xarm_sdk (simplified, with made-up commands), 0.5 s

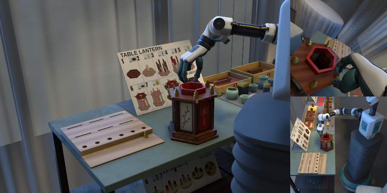R 427 -367 196, 4 8 -100, 67 74 9, 25, tips 15 27 125, 24 66 125, 7 69 126, -10 41 62, -22 40 56. Base. Camera -19 811 611, 45 -82 -36, -88 -47 -5
arm.set_servo_cartesian([427.5, -367.1, 196.2, 174.8, -1.5, 138.0])
arm.set_gripper_position(224)
arm.move_thumb(15.0, 27.4, 124.5)
arm.move_index(24.2, 66.1, 125.5)
arm.move_middle(6.7, 69.3, 125.5)
arm.move_ring(-10.0, 41.5, 62.2)
arm.move_little(-21.7, 40.3, 56.4)
base.move(0.0, 0.0, 0.0)

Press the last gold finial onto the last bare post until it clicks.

arm.set_servo_cartesian([428.8, -366.1, 216.6, 174.8, -1.6, 137.0])
arm.set_gripper_position(196)
arm.move_thumb(15.5, 28.0, 124.7)
arm.move_index(23.4, 65.6, 125.2)
arm.move_middle(6.7, 65.6, 125.6)
arm.move_ring(-9.9, 40.4, 65.0)
arm.move_little(-21.6, 40.3, 57.8)
base.move(0.1, 0.0, 0.0)
